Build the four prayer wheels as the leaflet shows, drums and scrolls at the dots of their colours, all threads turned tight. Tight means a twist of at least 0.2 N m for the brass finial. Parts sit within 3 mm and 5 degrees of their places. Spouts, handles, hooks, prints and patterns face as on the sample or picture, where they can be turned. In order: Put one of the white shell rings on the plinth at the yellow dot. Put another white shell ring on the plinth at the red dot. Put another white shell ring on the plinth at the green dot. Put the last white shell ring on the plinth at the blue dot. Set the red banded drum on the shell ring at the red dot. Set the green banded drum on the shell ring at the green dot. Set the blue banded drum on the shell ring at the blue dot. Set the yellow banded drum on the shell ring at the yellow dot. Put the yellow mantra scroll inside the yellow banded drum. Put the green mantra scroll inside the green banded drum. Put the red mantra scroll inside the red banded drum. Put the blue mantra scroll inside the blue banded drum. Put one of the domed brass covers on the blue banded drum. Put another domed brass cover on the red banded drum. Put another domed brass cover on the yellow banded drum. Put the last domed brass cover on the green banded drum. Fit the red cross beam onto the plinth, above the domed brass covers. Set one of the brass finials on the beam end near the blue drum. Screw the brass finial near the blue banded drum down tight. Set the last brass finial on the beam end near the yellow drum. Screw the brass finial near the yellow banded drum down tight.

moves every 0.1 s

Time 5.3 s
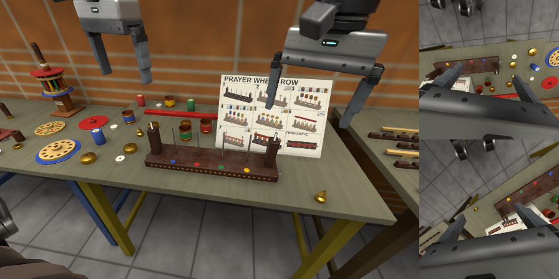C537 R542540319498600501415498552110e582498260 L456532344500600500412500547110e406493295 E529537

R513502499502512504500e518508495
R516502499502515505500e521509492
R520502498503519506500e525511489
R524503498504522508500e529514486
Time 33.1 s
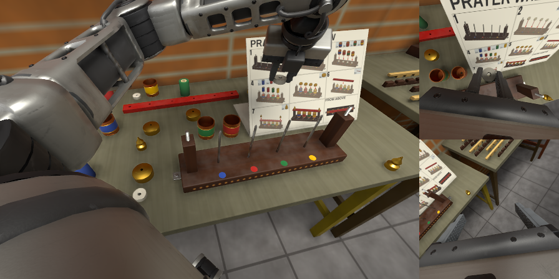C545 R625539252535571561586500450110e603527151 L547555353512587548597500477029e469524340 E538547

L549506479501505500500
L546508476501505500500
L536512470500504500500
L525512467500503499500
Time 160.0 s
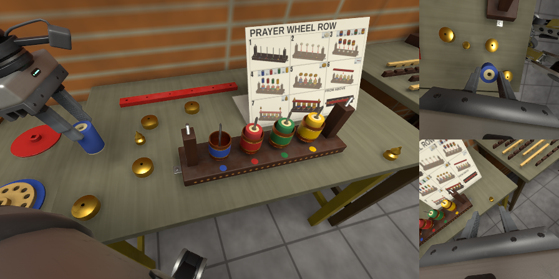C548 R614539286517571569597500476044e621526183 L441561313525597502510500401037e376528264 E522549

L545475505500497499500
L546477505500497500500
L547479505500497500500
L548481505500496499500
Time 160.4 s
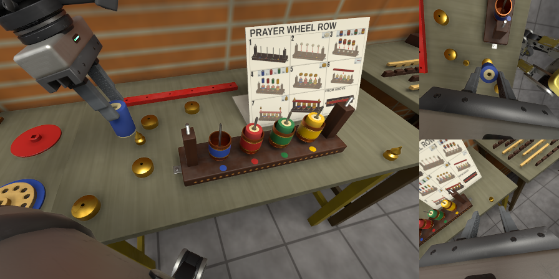C548 R614539286517571569597500476044e621526183 L461551315525597504515500401037e385526290 E522549

L549483506500496499500e536489551
L549485506500497500500
L550488505500497500500
L551492505500497499500
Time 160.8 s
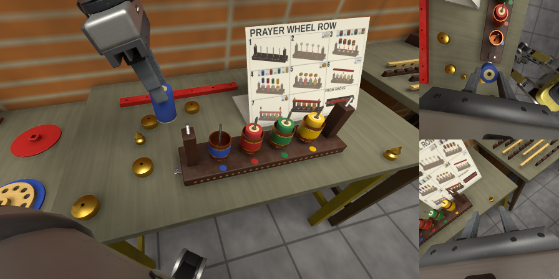C548 R614539286517571569597500476044e621526183 L483544317525597505520500402037e403520312 E522549

L550497505500497499500
L546504505
L540509504
L526511503
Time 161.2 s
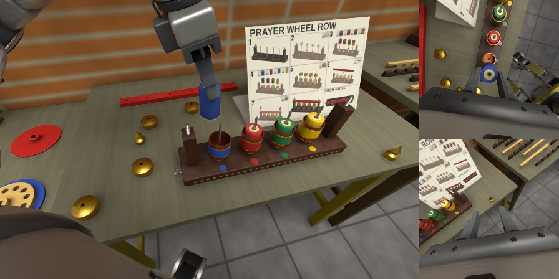C548 R614539286517571569597500476044e621526183 L503546319525597505523500403037e422518322 E522549

L513509501
L505506501
L502503500
L501501500500499500500
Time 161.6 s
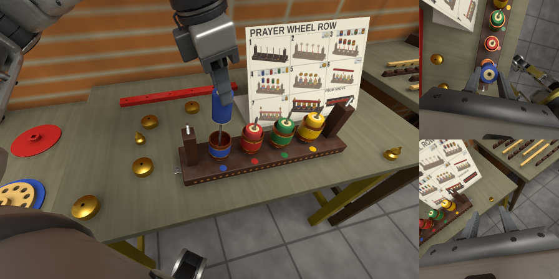C548 R614539286517571569597500476044e621526183 L507548319525597505523500403037e425519324 E522549

hold
hold
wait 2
L499503500
L499507500
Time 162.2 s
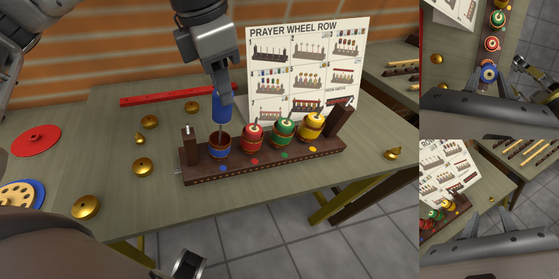C548 R614539286517571569597500476044e621526183 L507549319525597506524500403037e425519324 E522549

L499509499e497501499
L500510499
L500511500501500500500
L500514501
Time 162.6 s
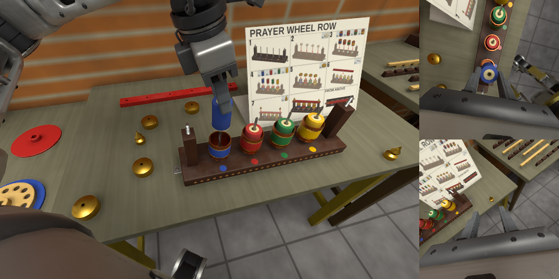C548 R614539286517571569597500476044e621526183 L507554319525597506523500403037e424521323 E522549

L500521500
L500530500
L500535500
L500535500
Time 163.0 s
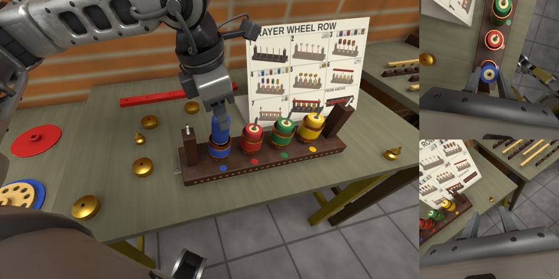C548 R614539286517571569597500476044e621526183 L507566319525597506523500403037e423527323 E522549

L500528500
L499520500
L499513500
L500508500
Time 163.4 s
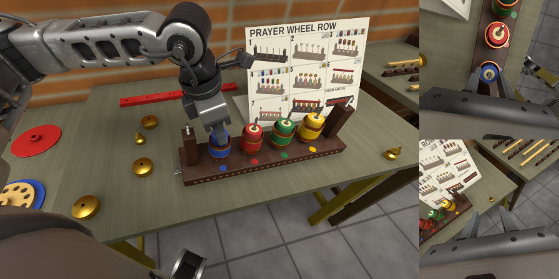C548 R614539286517571569597500476044e621526183 L507576319525597506523500403037e421531323 E522549

L501504500
L500501500
hold
hold
L500501500500500500515
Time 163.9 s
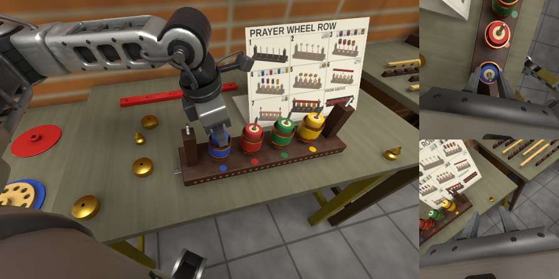C548 R614539286517571569597500476044e621526183 L507576319525597506523500403039e421532323 E522549

hold
L500500500
hold
L500496500
L500490500
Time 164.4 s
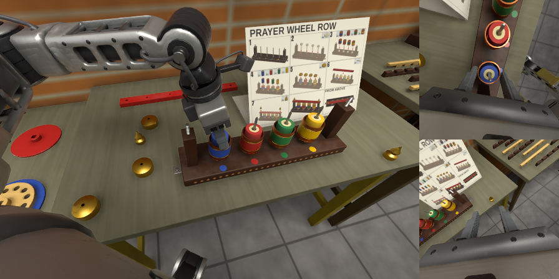C548 R614539286517571569597500476044e621526183 L507576319525597506523500403052e421532323 E522549

L499483500
L496477500
L487478499500504501500
L477483497500509500500
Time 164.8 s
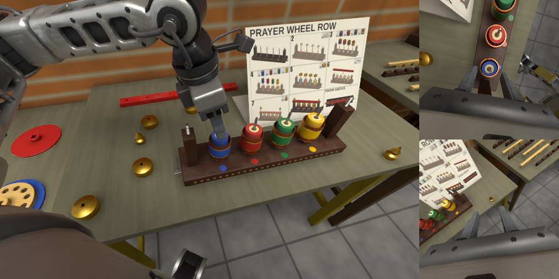C548 R614539286517571569597500476044e621526183 L504567319525597506521500402052e420528322 E522549

L470490496500514500504e470496484
L467496496500517500500e467497480
L468499496499518500506
L470502496499518500500
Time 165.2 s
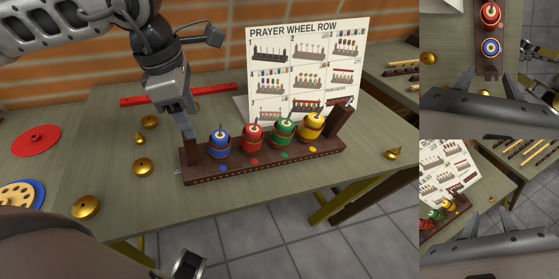C548 R614539286517571569597500476044e621526183 L490565317526596499498500400062e405527314 E522549

L471505496500518501505
L472507496500518501500
L474509496500518500503
L475510497500518500500
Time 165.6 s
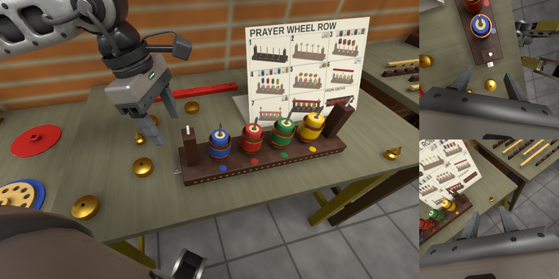C548 R614539286517571569597500476044e621526183 L478567316525597492471500404070e395529305 E522549

L475513497500518500500
L475515497500518500500
L476518496500518501500
L477522497500518501500
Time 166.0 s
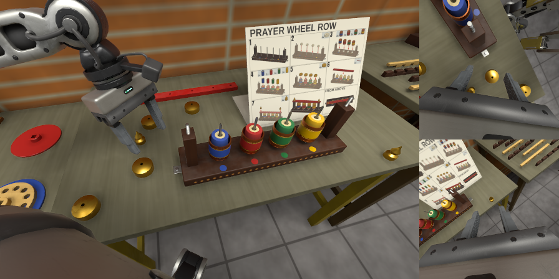C548 R614539286517571569597500476044e621526183 L467574314522597486446500416070e388529296 E522549

L479526497500517500500
L481529498500516500500
L486526499500511500500
L493519499500505500500
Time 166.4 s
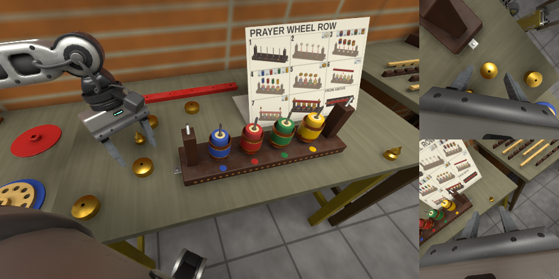C548 R614539286517571569597500476044e621526183 L459586313519596481429500430070e385530291 E522549

L497511500
L499505500
L499502500
L500501500
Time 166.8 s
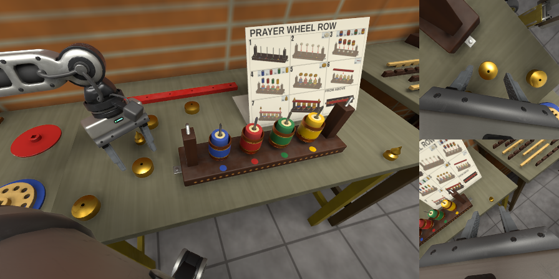C548 R614539286517571569597500476044e621526183 L458589313518596481428500431070e385530290 E522549

hold
hold
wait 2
L500504500
L500510500
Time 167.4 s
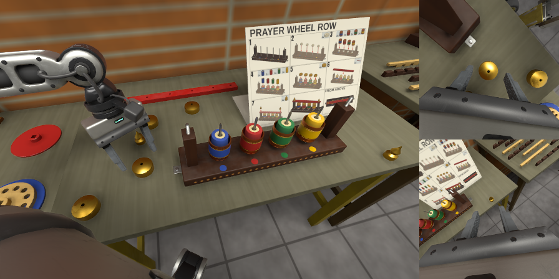C548 R614539286517571569597500476044e621526183 L458590313518596481428500431070e385530290 E522549

L500516500
L500520500
L500517500
L500512500
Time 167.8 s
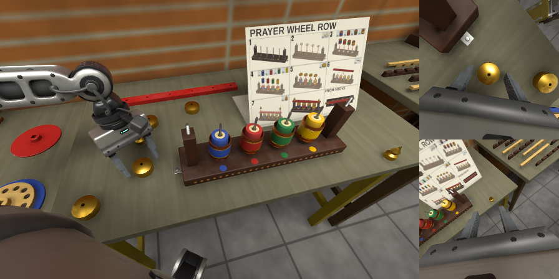C548 R614539286517571569597500476044e621526183 L458597313518596481428500431070e385532291 E522549

L500508500
L500506500
L500504500
hold
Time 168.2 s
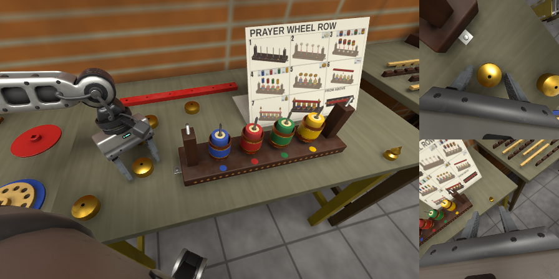C548 R614539286517571569597500476044e621526183 L458600313518596481428500431070e385532291 E522549

L500500500
L500499500500501500496
hold
L500500500500500500496
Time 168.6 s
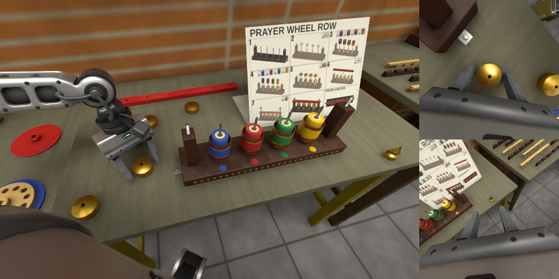C548 R614539286517571569597500476044e621526183 L458600313518596481427500431066e385532291 E522549

hold
L500500500500500500496
hold
L500500500500500500496
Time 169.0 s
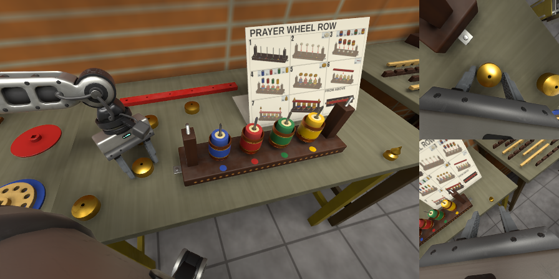C548 R614539286517571569597500476044e621526183 L458600313518596481427500431058e385532291 E522549

hold
L500500500500500500496
hold
L500500500500500500496
hold
L500500500500500500496
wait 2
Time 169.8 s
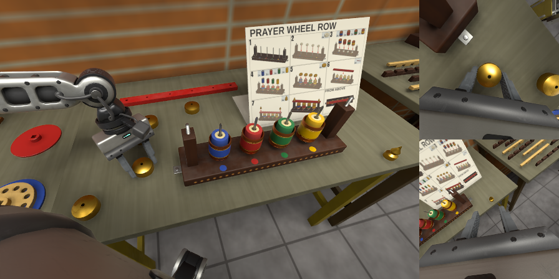C548 R614539286517571569597500476044e621526183 L458600313518596481427500431050e385532291 E522549

L500493500
L500484500500499500500
L502470500500496500500
L503459501500492500500
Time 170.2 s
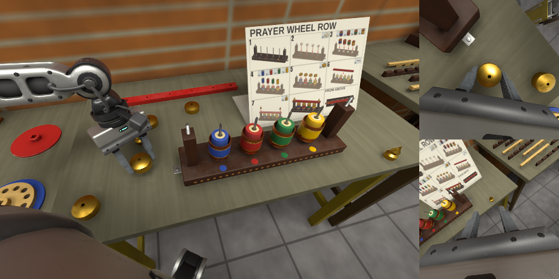C548 R614539286517571569597500476044e621526183 L459593313519596482429500429050e385531290 E522549

L506454501500487500500
L509455501500483500500
L513459502500482500500
L516463503499481500500
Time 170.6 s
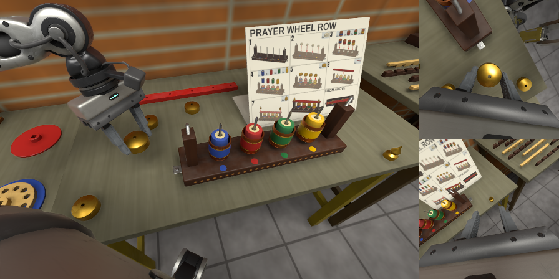C548 R614539286517571569597500476044e621526183 L462573314522597487448501415050e385529291 E522549

L520467503499481500500
Re500500501 L523470503500481500500e515494522
L527475504500481500500
L531480504500481500500
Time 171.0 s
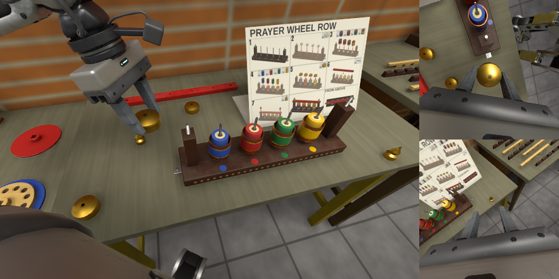C548 R614539286517571569597500476044e621526183 L472560315525597493474500403050e392527301 E522549

L535486505500481499500
L537490505500481499500
L540496505500480500500
L543502505500481500500
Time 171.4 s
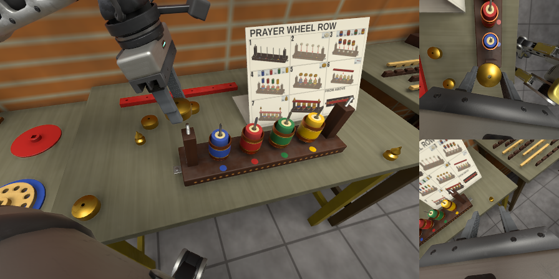C548 R614539286517571569597500476044e621526183 L489555317525597501503500400050e406525314 E522549

L543508505500483499500e538494523
L539512505500486499500
L528511503500492499500
L516509502
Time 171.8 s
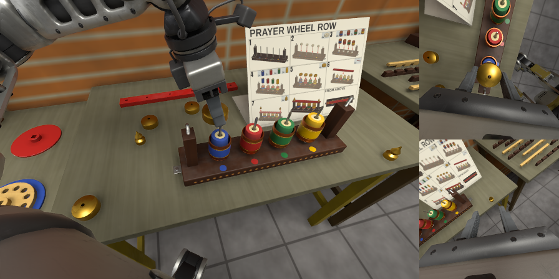C548 R615539286517571569597500476044e621526183 L505560319525597505523500403050e421523322 E522549

L507505501
L503503500500500500500
hold
hold
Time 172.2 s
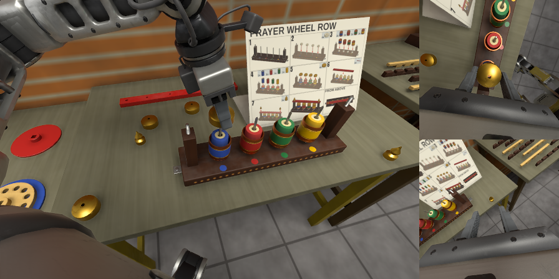C548 R614539286517571569597500476044e621526183 L507561319526597506523500403050e423524323 E522549

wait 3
L500503500
L500506500
L500508500
L500509500
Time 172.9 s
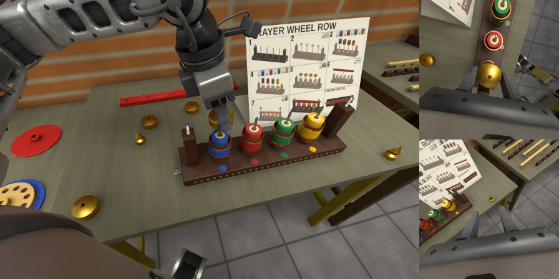C548 R614539286517571569597500476044e621526183 L507563319526597506523500403050e423525323 E522549

L500509500
L500510500
L500516500
L500521500
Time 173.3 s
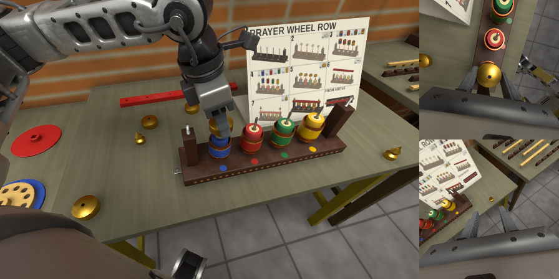C548 R614539286517571569597500476044e621526183 L507569319525597506523500403050e422528323 E522549

L500520500
L499515500
L500510500
L500506500
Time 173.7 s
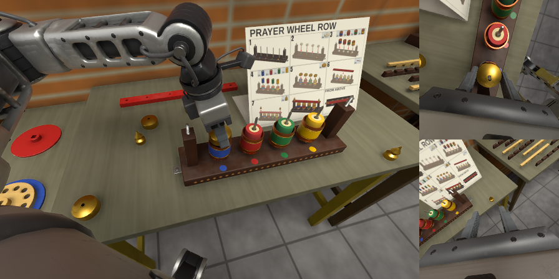C548 R614539286517571569597500476044e621526183 L507576319526597506523500403050e422531323 E522549

L500503500
hold
hold
L500500500500500500515
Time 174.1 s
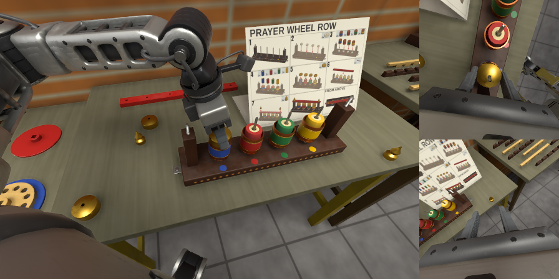C548 R614539286517571569597500476044e621526183 L507577319526597506523500403050e422532323 E522549

hold
hold
hold
L500499500
L500493500
